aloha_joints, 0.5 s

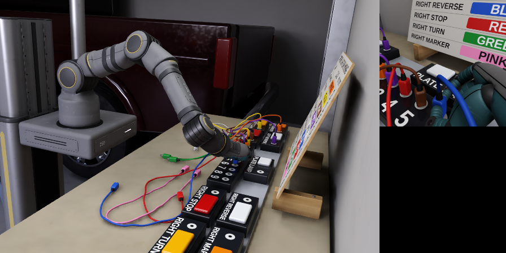R joints -1 60 -27 76 -88 -70 111, 595 24 54, -16 67 -72, 96 28 4, 4, tips 16 27 91, 15 49 92, 5 38 53. Torso joints 565. Base. Camera 777 -897 432, -33 90 -29, 93 36 6
[-0.012, 1.051, -0.463, 1.325, -1.527, -1.225, 1.941, 0.05, 0.016, 0.027, 0.091, 0.015, 0.049, 0.092, 0.005, 0.038, 0.053, 0.565, 0.000, 0.000, 0.000]

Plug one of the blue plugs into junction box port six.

[-0.005, 1.084, -0.453, 1.310, -1.517, -1.217, 1.926, 0.00, 0.017, 0.046, 0.080, 0.019, 0.031, 0.079, 0.005, 0.038, 0.053, 0.565, 0.000, 0.000, 0.000]
